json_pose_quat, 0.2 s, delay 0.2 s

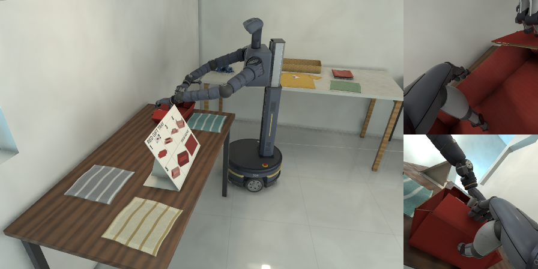R 604 171 866, 18 59 -78, 23 75 62, 61, tips 15 9 124, 21 84 125, 4 85 126, -12 85 121, -28 87 109. L 723 305 833, 31 -20 -93, -79 49 -37, 96, tips 16 12 123, 21 -105 125, 4 -106 125, -13 -107 121, -28 -104 102. Base. Camera 375 2167 1703, 4 -87 -50, -100 -3 -1
{"right": {"position": [0.604, 0.171, 0.866], "rotation": [0.048, 0.138, 0.934, 0.326], "gripper": 0.061, "thumb": [0.015, 0.009, 0.124], "index": [0.021, 0.084, 0.125], "middle": [0.004, 0.085, 0.126], "ring": [-0.012, 0.085, 0.121], "little": [-0.028, 0.087, 0.109]}, "left": {"position": [0.723, 0.305, 0.833], "rotation": [0.091, -0.476, 0.859, -0.166], "gripper": 0.096, "thumb": [0.016, 0.012, 0.123], "index": [0.021, -0.105, 0.125], "middle": [0.004, -0.106, 0.125], "ring": [-0.013, -0.107, 0.121], "little": [-0.028, -0.104, 0.102]}, "base": [0.000, 0.000, 0.000]}

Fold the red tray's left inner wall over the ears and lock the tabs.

{"right": {"position": [0.604, 0.171, 0.864], "rotation": [0.047, 0.138, 0.935, 0.325], "gripper": 0.059, "middle": [0.005, 0.081, 0.125], "little": [-0.027, 0.088, 0.109]}, "left": {"position": [0.723, 0.307, 0.816], "rotation": [0.092, -0.477, 0.858, -0.167], "thumb": [0.015, 0.012, 0.123], "index": [0.021, -0.106, 0.125], "little": [-0.028, -0.104, 0.103]}}
